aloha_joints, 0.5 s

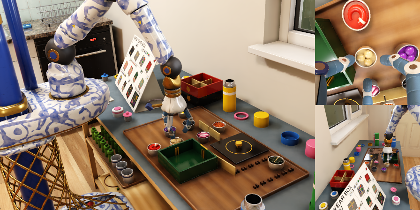R joints 45 43 -5 110 7 28 -94, 351 -327 78, 0 0 -100, 76 64 0, 52, tips 0 -34 146, 29 17 146, -29 17 147. Torso joints 555. Base. Camera -196 -1299 725, 40 81 -43, 87 -48 -8
[0.779, 0.744, -0.080, 1.916, 0.120, 0.483, -1.645, 0.36, 0.000, -0.034, 0.146, 0.029, 0.017, 0.146, -0.029, 0.017, 0.147, 0.555, 0.000, 0.000, 0.000]

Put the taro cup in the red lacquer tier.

[0.790, 0.775, -0.080, 1.905, 0.125, 0.462, -1.640, 0.37, 0.000, -0.034, 0.146, 0.029, 0.017, 0.146, -0.029, 0.017, 0.147, 0.555, 0.000, 0.000, 0.000]
